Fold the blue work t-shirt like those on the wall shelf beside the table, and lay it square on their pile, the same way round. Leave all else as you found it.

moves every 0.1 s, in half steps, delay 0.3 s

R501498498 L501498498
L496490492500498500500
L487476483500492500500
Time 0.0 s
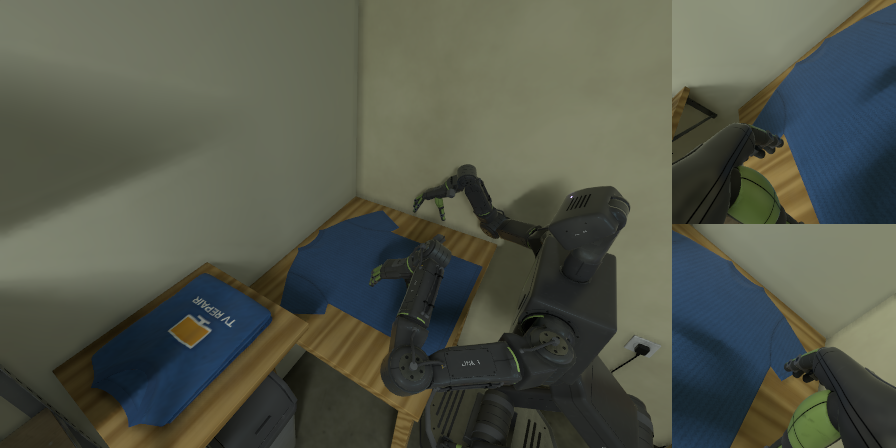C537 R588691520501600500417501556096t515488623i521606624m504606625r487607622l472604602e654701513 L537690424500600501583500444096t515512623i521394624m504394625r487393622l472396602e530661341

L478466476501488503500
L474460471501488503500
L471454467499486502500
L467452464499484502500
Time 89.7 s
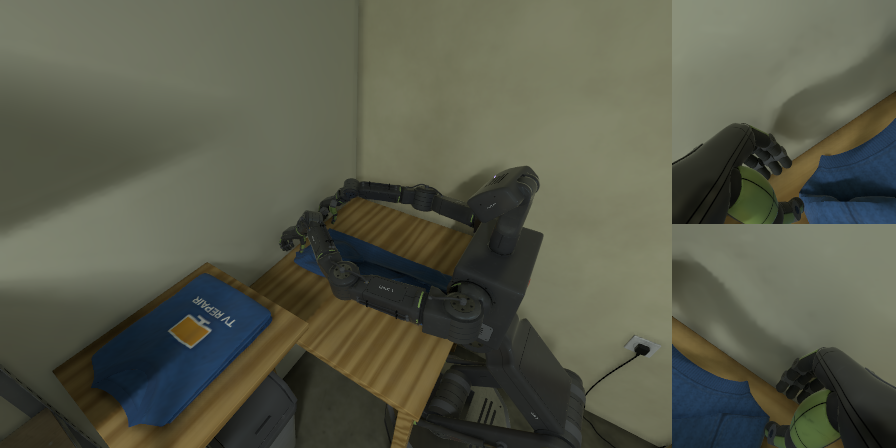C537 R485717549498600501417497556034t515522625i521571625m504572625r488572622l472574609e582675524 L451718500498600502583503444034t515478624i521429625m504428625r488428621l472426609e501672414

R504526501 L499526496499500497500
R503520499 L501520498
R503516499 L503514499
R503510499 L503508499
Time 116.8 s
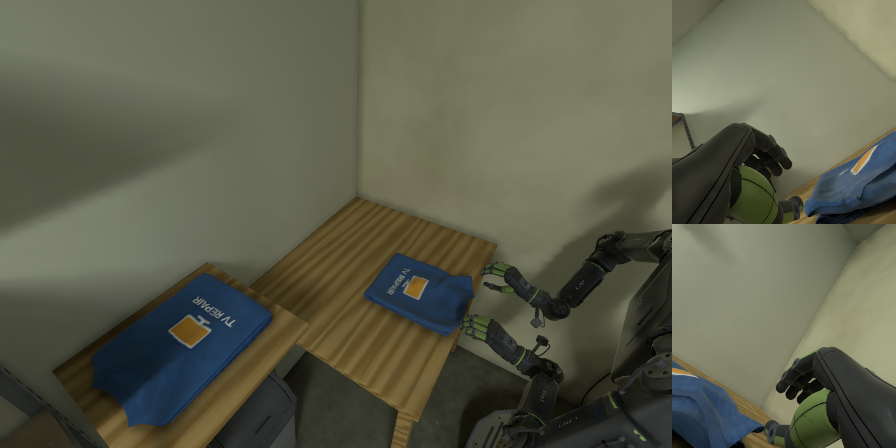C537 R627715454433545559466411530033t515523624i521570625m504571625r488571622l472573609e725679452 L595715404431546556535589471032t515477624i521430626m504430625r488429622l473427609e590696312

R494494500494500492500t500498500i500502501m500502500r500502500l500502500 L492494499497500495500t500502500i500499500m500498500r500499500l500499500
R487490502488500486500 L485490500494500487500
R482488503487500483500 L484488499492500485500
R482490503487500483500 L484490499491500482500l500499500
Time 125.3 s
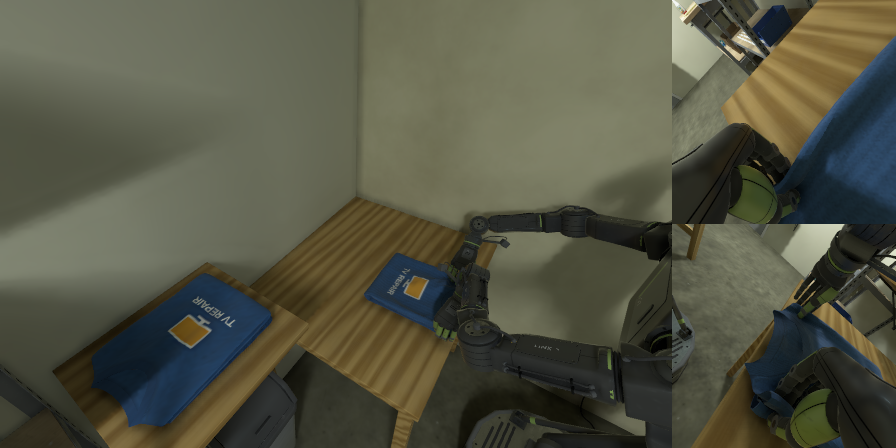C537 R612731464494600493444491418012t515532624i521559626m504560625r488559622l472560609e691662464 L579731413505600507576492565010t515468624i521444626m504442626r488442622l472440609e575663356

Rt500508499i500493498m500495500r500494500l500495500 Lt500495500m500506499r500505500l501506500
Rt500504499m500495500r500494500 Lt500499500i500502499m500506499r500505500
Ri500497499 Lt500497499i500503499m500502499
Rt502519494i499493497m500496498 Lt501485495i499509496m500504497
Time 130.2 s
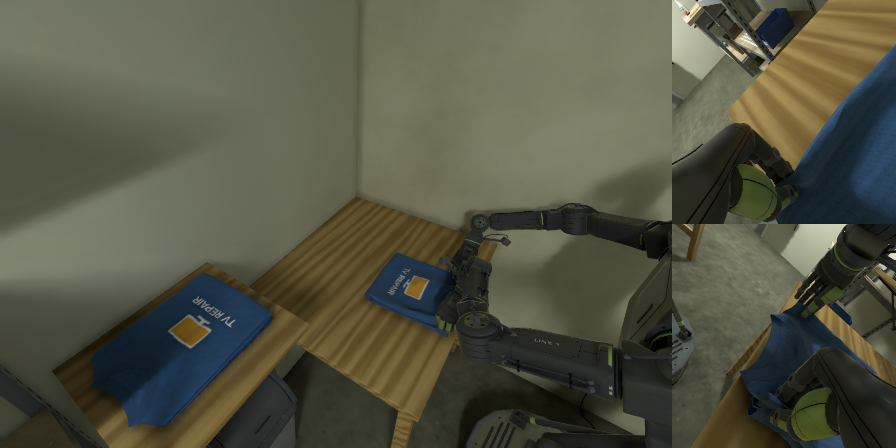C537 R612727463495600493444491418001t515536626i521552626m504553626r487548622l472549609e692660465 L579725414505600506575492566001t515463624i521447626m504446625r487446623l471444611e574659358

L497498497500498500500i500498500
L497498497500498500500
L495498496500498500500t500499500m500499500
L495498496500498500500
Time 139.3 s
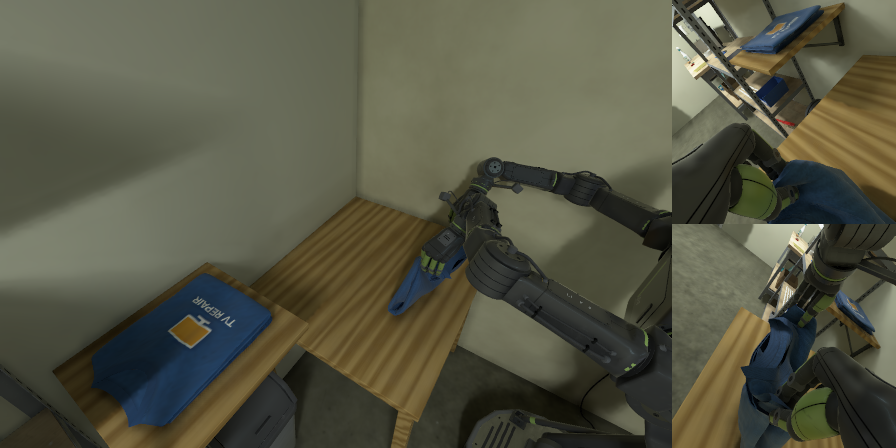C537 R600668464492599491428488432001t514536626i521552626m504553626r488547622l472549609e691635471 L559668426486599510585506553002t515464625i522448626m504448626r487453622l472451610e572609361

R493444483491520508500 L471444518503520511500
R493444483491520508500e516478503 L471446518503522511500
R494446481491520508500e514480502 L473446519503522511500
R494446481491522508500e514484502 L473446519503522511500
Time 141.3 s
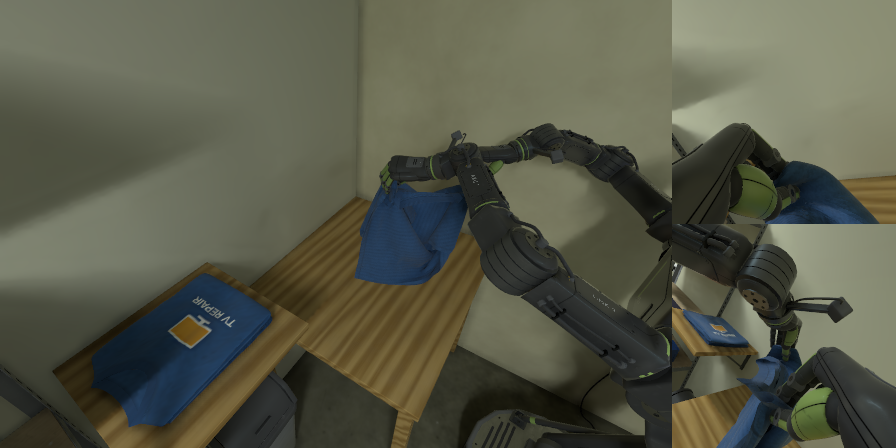C537 R585612446447584488415448507001t514537625i521552626m504554626r488547622l472549609e699612471 L532612452469585543589542482001t516464625i522448626m504448626r487453622l472451610e571593349

R482460484499514510500 L487460513508514507500
R482460486499512510500e476476488 L488460511509514505500
R481462488499512510500 L489462509507514504500
R483462488501512509500 L489464509507512504500
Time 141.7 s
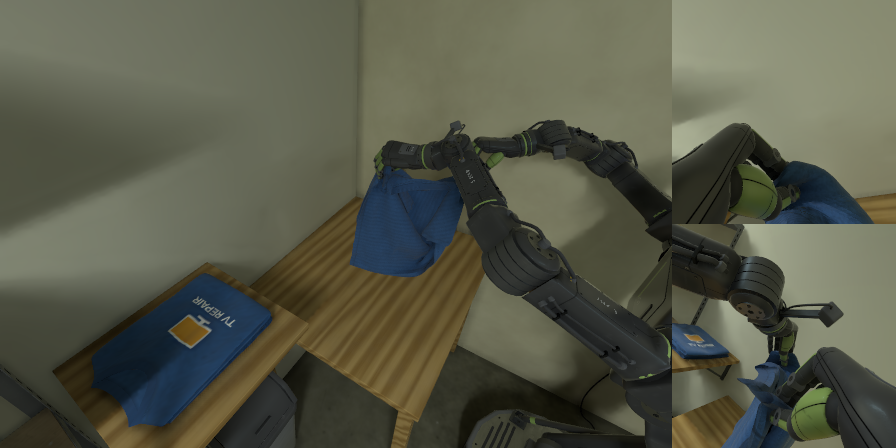C537 R580603444440580494421442517001t514537625i521552626m504554626r488547622l472549609e694608469 L528603456471581551584548474001t516464625i522448626m504448626r487453622l472451610e571593349

R483466488501510509500 L489464509509510505500
R483466488499508508500 L489466507509510505500
R484468491499508508500 L490468505507508504500
R486468491501508509500 L490468505505508504500
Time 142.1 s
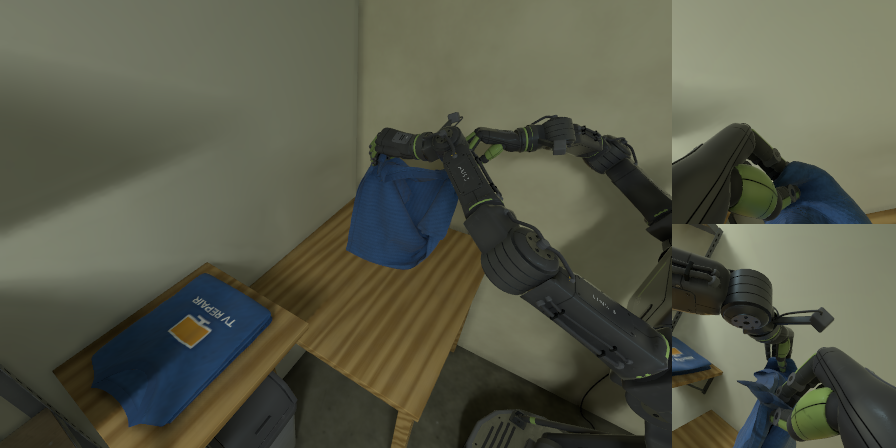C537 R576595442434576500427436525001t514537625i521552626m504554626r488547622l472549609e689603467 L525595459473577558579552468001t516464625i522448626m504448626r487453622l472451610e571593350

R486470491502508507500 L492468504507508504500
R487472494500508506500 L492472504508506502500
R488474492500506506500 L493474502506506502500
R494482494 L497484501
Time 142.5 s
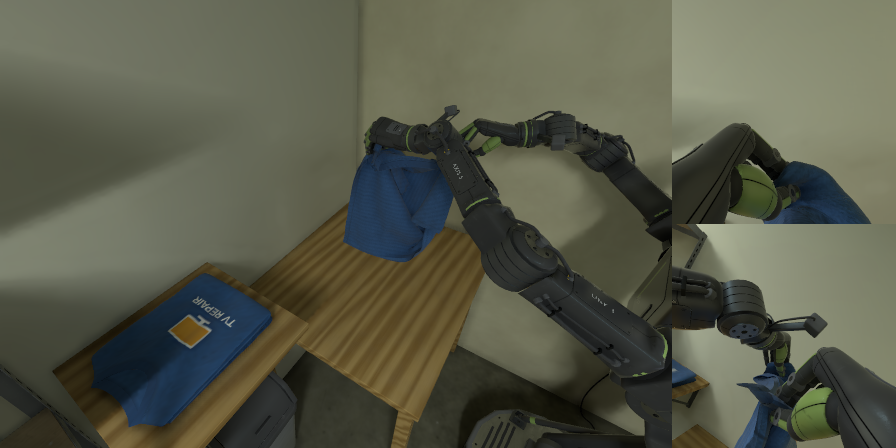C537 R571588440430571504433432529001t514537625i521552626m504554626r488547622l472549609e684600465 L522588461475573563575556465001t516464625i522448626m504448626r487453622l472451610e573593352

L503494499
hold
hold
hold
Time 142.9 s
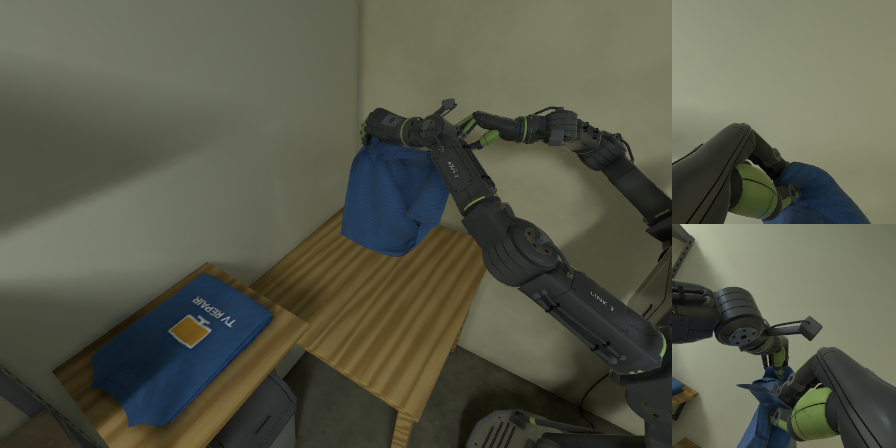C537 R568583439428569507436430532001t514537625i521552626m504554626r488547622l472549609e680598462 L520583463477570567573558464001t516464625i522448626m504448626r487453622l472451610e574594355

hold
R503500497 L504498495
L504496493
hold
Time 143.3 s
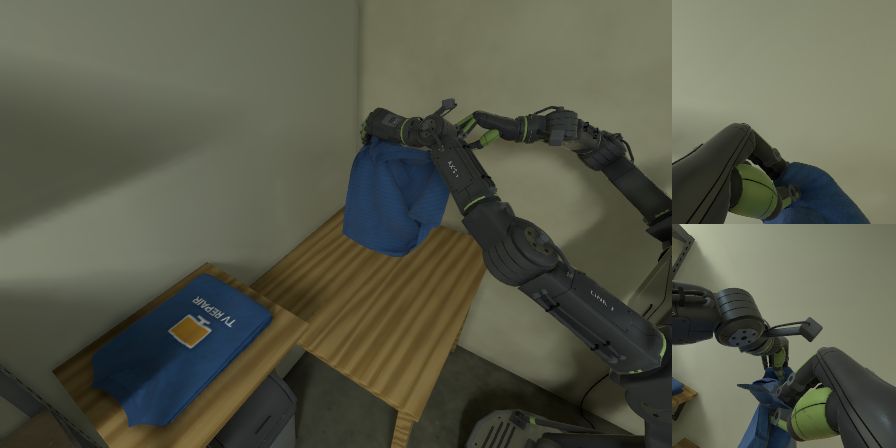C537 R568583440428569507436430532001t514537625i521552626m504554626r488547622l472549609e680598462 L521583463477570567573558464001t516464625i522448626m504448626r487453622l472451610e574594355

hold
hold
hold
hold
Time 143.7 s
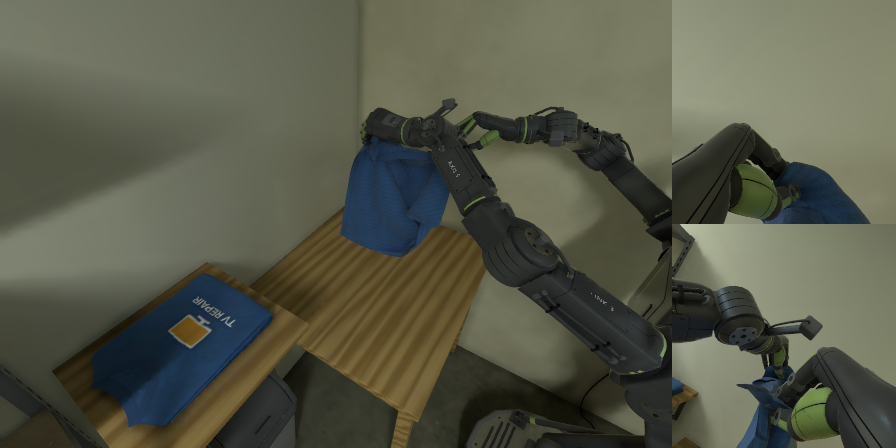C537 R569583439428569507436430532001t514537625i521552626m504554626r488547622l472549609e681598463 L521583462477570567573558464001t516464625i522448626m504448626r487453622l472451610e574594354

hold
hold
hold
hold
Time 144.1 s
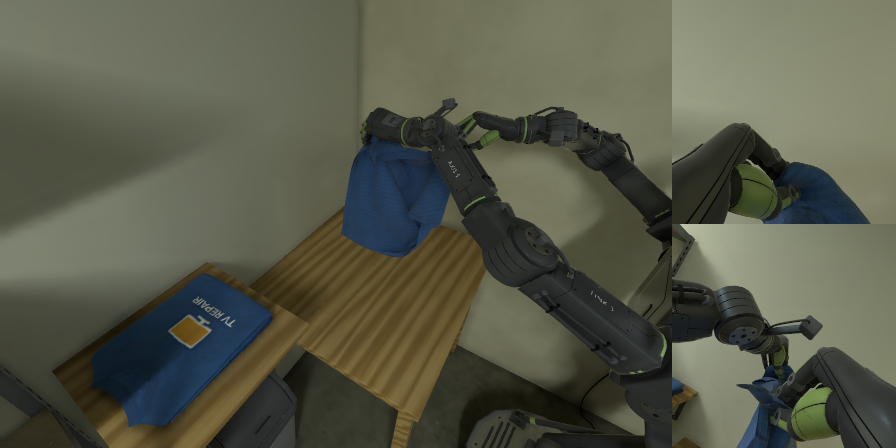C537 R569583439428569507436430532001t514537625i521552626m504554626r488547622l472549609e681598463 L521583462477570567573558464001t516464625i522448626m504448626r487453622l472451610e574594354

hold
hold
hold
hold
hold
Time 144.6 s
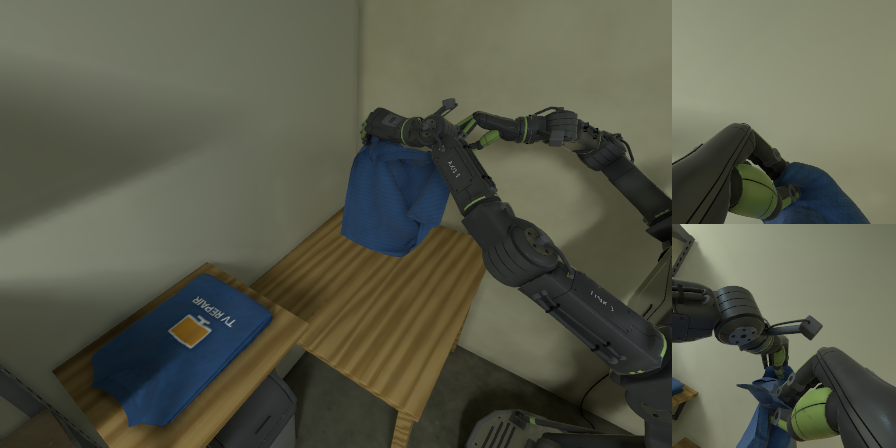C537 R569583439428569507436430532001t514537625i521552626m504554626r488547622l472549609e681598463 L521583462477570567573558464001t516464625i522448626m504448626r487453622l472451610e574594354

hold
hold
hold
hold
hold
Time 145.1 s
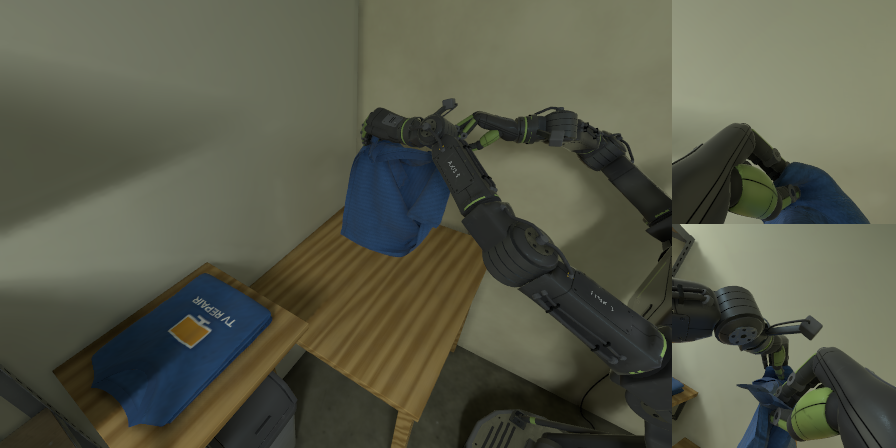C537 R569583439428569507436430532001t514537625i521552626m504554626r488547622l472549609e681598463 L521583462477570567573558464001t516464625i522448626m504448626r487453622l472451610e574594354

hold
hold
hold
hold
R511518506500502500500 L513518506498502499500
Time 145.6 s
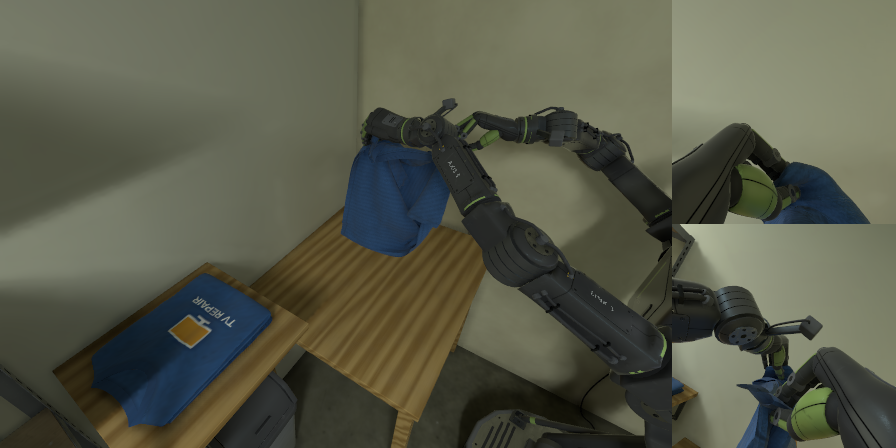C537 R569583439428569507436430532001t514537625i521552626m504554626r488547622l472549609e681598463 L521583462477570567573558464001t516464625i522448626m504448626r487453622l472451610e574594354

R519538512501504498500 L520536515497502497500e501508509
R522546516503504499500 L523546520497502497500
R522546516503504499500e524522516 L525544519497502497500
R524550512501504498500 L526550517495502496500
R522552509501504496500 L527548515495504496500
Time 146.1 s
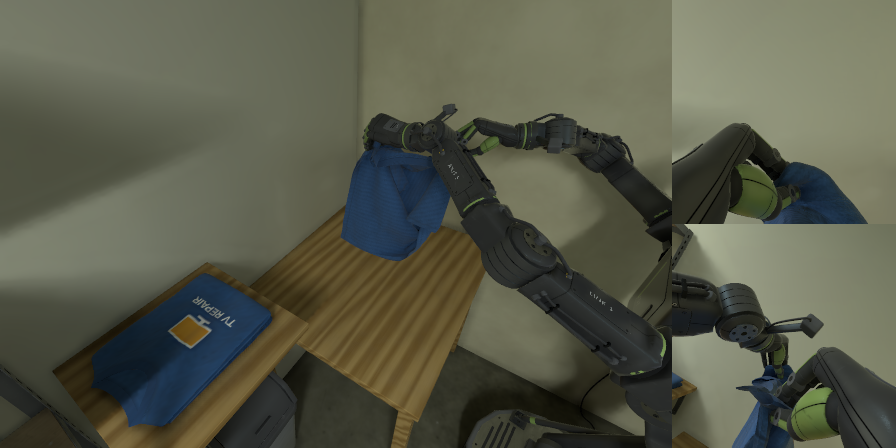C537 R571589441428569509436430532001t514537625i521552626m504554626r488547622l472549609e682601464 L523589465478572566573557463001t516464625i522448626m504448626r487453622l472451610e574594354

R522554509501504496500 L525552514495504496500
R522554509501504496500 L523554514495504496500
R521556507503504497500 L524556512495502496500
R522560505503504499500e518528510 L526558511495502496500e499516510
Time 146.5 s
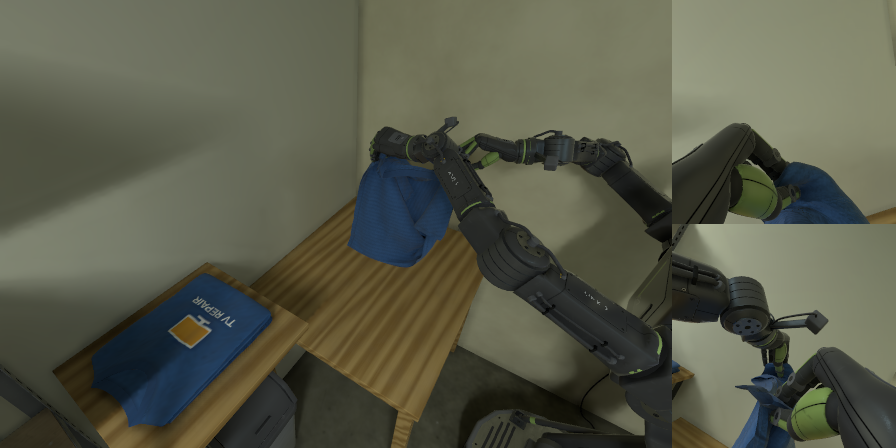C537 R576601445430570512436431533001t514537625i521552626m504554626r488547622l472549609e688606468 L529600469482575564574553459001t516464625i522448626m504448626r487453622l472451610e573597356

R522562503501506498500 L525558508493504496500
R521560500501506496500 L523560505494504494500
R518564495501506496500 L522562503494504494500
R519566494501506496500 L519564500493504496500
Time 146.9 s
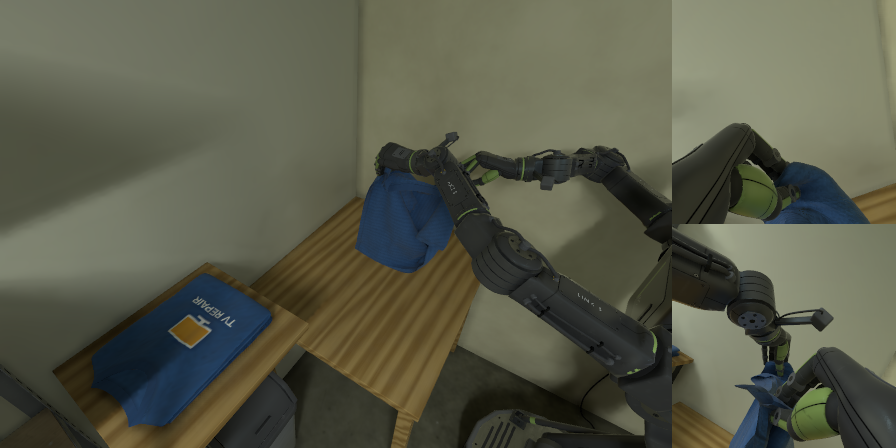C537 R580614447431571515436431535001t514537625i521552626m504554626r488547622l472549609e692613470 L534613473485578561574549455001t516464625i522448626m504448626r487453622l472451610e572601357

R518566491e509532505 L518566495491502495500
R517568487501502498500e507536504 L519568494489502494500
R518570483e505542504 L522568490487502494500
R521574480500502500500e504544501 L523572488483502493500e501514504
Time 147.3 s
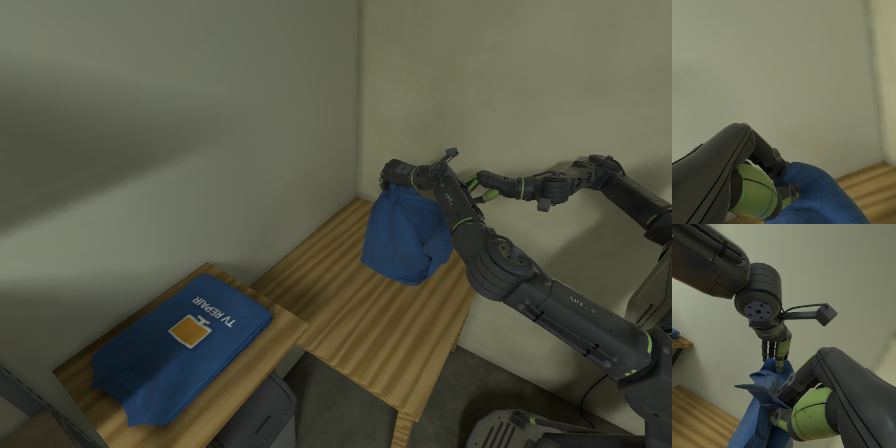C537 R585629447434573519436433537001t514537625i521552626m504554626r488547622l472549609e694620472 L538628474490582557575543450001t516464625i522448626m504448626r487453622l472451610e570606358

R521574480e504546499 L523572488482504492500e503518509
R521572480e503548497 L525572489482504492500
R517570480e503546497 L521572488481502494500
R511566480e501546496 L514564488483502494500
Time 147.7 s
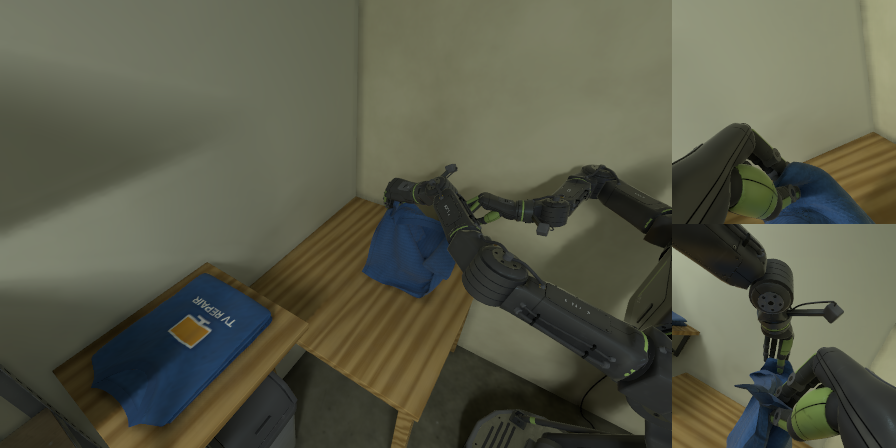C537 R589645443434573520436433538001t514537625i521552626m504554626r488547622l472549609e696629473 L543644472495588548576534445001t516464625i522448626m504448626r487453622l472451610e569610358

R504566476499498502500e494546492 L504564482485502495500
R495564469e486546491 L496562473484502497500
R488560460499496502500e473546485 L487560462485502500500
R484558453501496503500e466548483 L479556453485502500500
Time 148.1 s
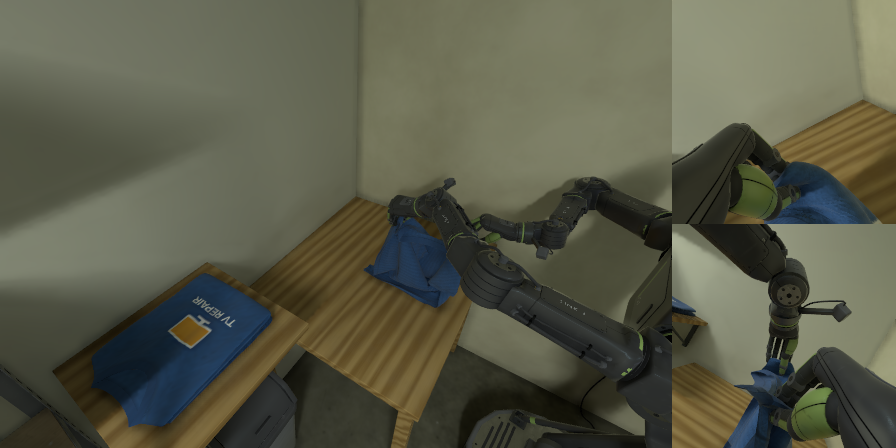C537 R592660440434573520437433538001t514537625i521552626m504554626r488547622l472549609e697639472 L547660470500594535576522439001t516465625i522448626m504449626r487453622l472451610e570615360

R477556446501496503500e457548478 L474554445486502498500
R474556443501496503500e454548473 L472554443486502498500
R470554442501496503500e452548468 L468552441486502498500
R470554442501496503500e453548464 L467554441486502498500
